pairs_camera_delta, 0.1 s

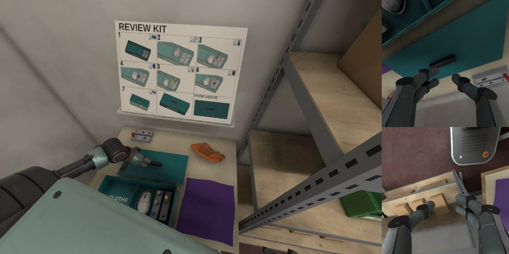R 304 474 538, 11 52 85, -91 -29 30, 39, tips 0 -29 146, 12 27 147, -12 27 147. L -229 164 763, 20 33 92, -79 -50 36, 23, tips 0 21 146, 12 -20 147, -12 -20 147. Base. Head 22 50. Camera 1596, 0 -64 -77

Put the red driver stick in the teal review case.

R: position x=+0 y=+0 z=+0 thumb thumb_x=+0 thumb_y=+0 thumb_z=+0 index index_x=+0 index_y=+1 index_z=+0 middle middle_x=+0 middle_y=+1 middle_z=+0 | L: position x=-30 y=-32 z=+31 rotation rx=+2.0 ry=-9.5 rz=-12.9 grip=-1 thumb thumb_x=+0 thumb_y=+0 thumb_z=+0 index index_x=+0 index_y=+0 index_z=+0 middle middle_x=+0 middle_y=+1 middle_z=+0 | base forward=+0 left=+0 turn_left=+0.0
